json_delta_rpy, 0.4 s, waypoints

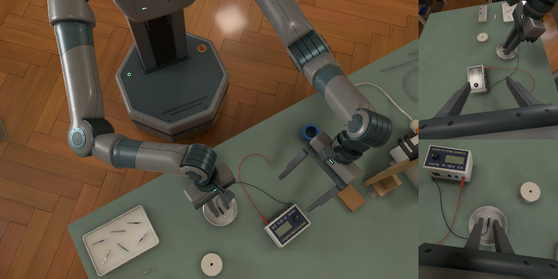R 774 -80 21, 37 9 -93, 22 -98 0, 26. L 821 115 143, 19 -52 -83, -97 -24 -7, 96. Camera 872 -158 1043, -29 12 -95, 38 92 0

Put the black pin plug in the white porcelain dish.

{"right": {"position": {"x": -21.8, "y": -5.2, "z": 83.1}, "rotation": {"roll": 0.0, "pitch": -0.1, "yaw": 0.0}}, "left": {"position": {"x": 0.0, "y": 0.1, "z": 0.0}, "rotation": {"roll": 0.0, "pitch": -0.1, "yaw": 0.0}}}
